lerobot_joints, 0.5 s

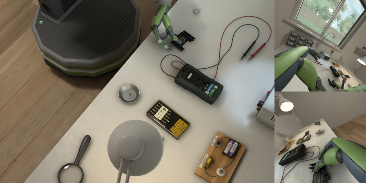R joints 10 83 26 94 56 -97 44, 693 -194 15, 80 -23 -56, -32 -94 -7, 13, tips 16 21 147, 15 65 144, 5 33 82. L joints 20 33 -4 129 -68 -57 71, 574 177 255, 17 -90 -41, -98 -12 -14, 118, tips 15 27 141, 23 -110 144, 6 -110 144. Torso joints 511. Camera 1091 -957 1178, -30 38 -87, 82 57 -3
{"right_j1.pos": 10.1, "right_j2.pos": 82.7, "right_j3.pos": 25.5, "right_j4.pos": 94.1, "right_j5.pos": 56.2, "right_j6.pos": -97.4, "right_j7.pos": 44.2, "right_grip.pos": 11, "right_thumb_x.pos": 16.5, "right_thumb_y.pos": 20.9, "right_thumb_z.pos": 146.6, "right_index_x.pos": 15.3, "right_index_y.pos": 64.7, "right_index_z.pos": 143.9, "right_middle_x.pos": 5.4, "right_middle_y.pos": 33.4, "right_middle_z.pos": 82.3, "left_j1.pos": 19.5, "left_j2.pos": 33.4, "left_j3.pos": -4.0, "left_j4.pos": 128.9, "left_j5.pos": -68.0, "left_j6.pos": -57.3, "left_j7.pos": 71.2, "left_grip.pos": 100, "left_thumb_x.pos": 15.1, "left_thumb_y.pos": 27.5, "left_thumb_z.pos": 140.9, "left_index_x.pos": 23.2, "left_index_y.pos": -110.2, "left_index_z.pos": 143.8, "left_middle_x.pos": 6.1, "left_middle_y.pos": -110.3, "left_middle_z.pos": 143.7, "t1.pos": 510.7}

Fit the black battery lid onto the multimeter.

{"right_j1.pos": 10.1, "right_j2.pos": 82.8, "right_j3.pos": 25.6, "right_j4.pos": 94.1, "right_j5.pos": 56.2, "right_j6.pos": -97.4, "right_j7.pos": 44.2, "right_grip.pos": 0, "right_thumb_x.pos": 15.2, "right_thumb_y.pos": 33.6, "right_thumb_z.pos": 145.3, "right_index_x.pos": 14.4, "right_index_y.pos": 58.2, "right_index_z.pos": 144.1, "right_middle_x.pos": 6.2, "right_middle_y.pos": 33.4, "right_middle_z.pos": 82.3, "left_j1.pos": 19.5, "left_j2.pos": 33.4, "left_j3.pos": -4.0, "left_j4.pos": 128.9, "left_j5.pos": -68.0, "left_j6.pos": -57.4, "left_j7.pos": 71.2, "left_grip.pos": 100, "left_thumb_x.pos": 15.1, "left_thumb_y.pos": 27.5, "left_thumb_z.pos": 140.9, "left_index_x.pos": 23.2, "left_index_y.pos": -110.2, "left_index_z.pos": 143.8, "left_middle_x.pos": 6.1, "left_middle_y.pos": -110.3, "left_middle_z.pos": 143.7, "t1.pos": 510.8}
